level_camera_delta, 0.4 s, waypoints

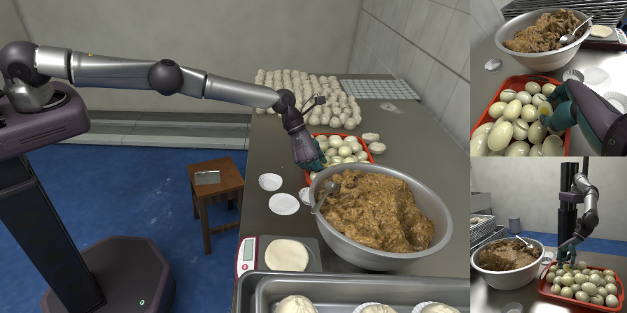R 263 559 713, 63 77 11, -13 24 -96, 13, tips 16 27 124, 16 68 125, 6 43 74, -10 40 66, -22 39 60. Camera 1424, -2 59 81, 100 3 0

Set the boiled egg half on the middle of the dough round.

R501500503500500500487t499506500i500492500m500500500r499500500l500500500
